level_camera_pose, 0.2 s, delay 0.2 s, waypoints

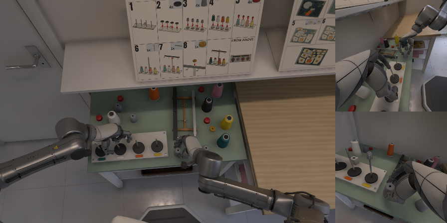R 44 1087 302, -40 91 -3, -8 0 100, 25, tips 15 29 134, 26 69 135, 7 71 135, -11 45 63. L -191 981 288, 22 94 -27, -77 0 -64, 39, tips 13 -13 128, 16 -89 129, 7 -47 80, -11 -44 71. Base. Camera 1884, 0 91 41, 100 0 0
R511772325460591497492500600025t500500500i500500500m500500500r500500500 L452745322522594473423500436039t500500500i500500500m500500500r500500500 B500500500

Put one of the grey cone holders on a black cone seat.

R502752329460592496492500600010t501517495i499492498m499492498r500500499 L452745322522594474423500437039t501500500i500501500 B500500499
